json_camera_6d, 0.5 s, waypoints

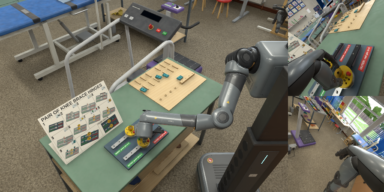R 818 -429 1400, 1 72 69, 34 -66 68, 96, tips 17 -13 122, 29 106 123, 6 107 125, -18 107 121. L -7 232 1278, 1 73 69, 27 66 -70, 18, tips 16 -22 123, 25 -68 124, 6 -45 63, -14 -42 56. Base. Camera 1142, 0 -72 -70
{"right": {"position": [0.818, -0.429, 1.400], "rotation": [-0.942, -0.229, 0.246, 0.336, -0.655, 0.677], "gripper": 0.096, "thumb": [0.017, -0.013, 0.122], "index": [0.029, 0.106, 0.123], "middle": [0.006, 0.107, 0.125], "ring": [-0.018, 0.107, 0.121]}, "left": {"position": [-0.007, 0.232, 1.278], "rotation": [0.964, -0.190, 0.188, 0.267, 0.661, -0.701], "gripper": 0.018, "thumb": [0.016, -0.022, 0.123], "index": [0.025, -0.068, 0.124], "middle": [0.006, -0.045, 0.063], "ring": [-0.014, -0.042, 0.056]}, "base": [0.000, 0.000, 0.000]}

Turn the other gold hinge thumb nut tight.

{"right": {"position": [0.819, -0.429, 1.400], "rotation": [-0.942, -0.230, 0.245, 0.336, -0.655, 0.677], "gripper": 0.096, "thumb": [0.017, -0.013, 0.122], "index": [0.029, 0.106, 0.124], "middle": [0.006, 0.107, 0.125], "ring": [-0.018, 0.107, 0.121]}, "left": {"position": [-0.005, 0.233, 1.274], "rotation": [0.245, -0.670, 0.701, 0.969, 0.166, -0.180], "gripper": 0.020, "thumb": [0.016, -0.022, 0.123], "index": [0.025, -0.070, 0.124], "middle": [0.006, -0.044, 0.074], "ring": [-0.013, -0.040, 0.065]}, "base": [0.000, 0.000, 0.000]}
